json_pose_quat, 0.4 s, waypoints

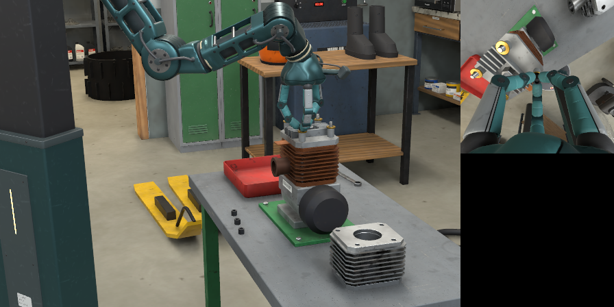R 296 -431 260, 0 0 -100, -96 29 0, 8, tips 0 -12 150, 10 6 151, -12 7 150. Base. Camera -1029 -1163 664, 78 55 -30, 57 -82 -3
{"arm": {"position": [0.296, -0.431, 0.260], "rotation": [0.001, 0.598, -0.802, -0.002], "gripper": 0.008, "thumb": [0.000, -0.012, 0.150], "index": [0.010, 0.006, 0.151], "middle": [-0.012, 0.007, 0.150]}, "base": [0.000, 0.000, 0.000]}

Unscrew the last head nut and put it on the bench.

{"arm": {"position": [0.297, -0.431, 0.260], "rotation": [0.000, 0.774, -0.633, 0.002], "gripper": 0.011, "thumb": [0.000, -0.014, 0.150], "index": [0.011, 0.007, 0.151], "middle": [-0.013, 0.007, 0.150]}}
